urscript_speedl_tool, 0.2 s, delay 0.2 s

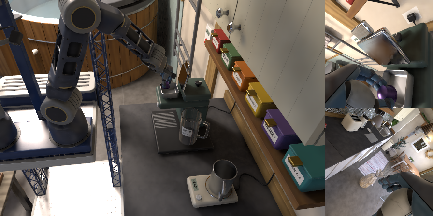R -338 380 372, 0 100 0, 15 0 -99, 81, tips 13 -10 103, 18 89 104, 3 90 105, -11 90 102. L 46 690 916, -1 100 0, -46 -1 -89, 22, tips 13 -20 105, 19 -54 105, 5 -55 105, -9 -36 47. Camera 1851, 3 68 74, 100 -4 0

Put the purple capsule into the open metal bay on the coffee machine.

speedl(in_tool([0.000, 0.000, 0.000, 0.00, 0.00, 0.00]), a=5) # right
rq_move(0) # right
set_thumb([0.000, 0.000, 0.000]) # right
set_index([0.000, 0.000, 0.000]) # right
set_middle([0.000, 0.000, 0.000]) # right
set_ring([0.000, 0.000, 0.000]) # right
speedl(in_tool([-0.001, -0.011, -0.001, 0.00, 0.00, 0.00]), a=5) # left
rq_move(233) # left
set_thumb([0.000, 0.000, 0.000]) # left
set_index([0.000, 0.000, 0.000]) # left
set_middle([0.000, 0.000, 0.000]) # left
set_ring([0.000, 0.000, 0.000]) # left
